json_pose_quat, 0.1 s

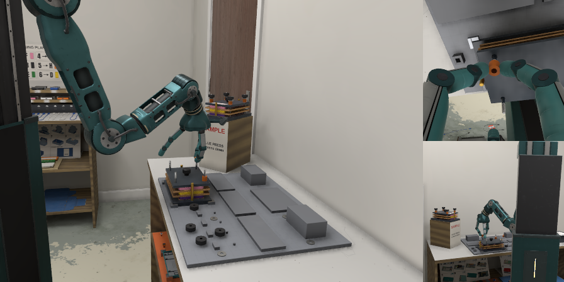R 341 315 112, -1 3 -100, -27 -96 -3, 77, tips 0 -15 153, 15 8 154, -94 54 139. Base. Camera 567 -718 425, -16 96 -24, 98 17 3
{"arm": {"position": [0.341, 0.315, 0.112], "rotation": [0.015, -0.991, 0.136, 0.005], "gripper": 0.077, "thumb": [0.000, -0.015, 0.153], "index": [0.015, 0.008, 0.154], "middle": [-0.094, 0.054, 0.139]}, "base": [0.000, 0.000, 0.000]}

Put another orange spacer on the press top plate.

{"arm": {"position": [0.341, 0.315, 0.096], "gripper": 0.073, "thumb": [0.000, -0.013, 0.152], "index": [0.011, 0.006, 0.152]}}
